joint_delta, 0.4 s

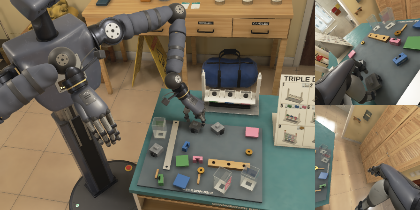R joints 112 30 -79 112 -101 98 -100, 484 -59 445, 0 0 -100, 100 0 0, 96, tips 15 -12 123, 21 106 124, 4 106 125, -13 107 122, -28 104 102. L joints 31 83 -74 126 13 -55 94, 391 375 50, 0 -1 -100, -94 -33 0, 35, tips 15 -12 124, 15 -81 125, 6 -43 74, -10 -40 66, -22 -39 60. Torso joints 834. Base. Camera 1115 -275 1123, -60 39 -70, 63 77 -12

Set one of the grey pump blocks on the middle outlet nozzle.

L488484495479479508512499t500500500i500500500m500500500r500500500l501500499 B500500500
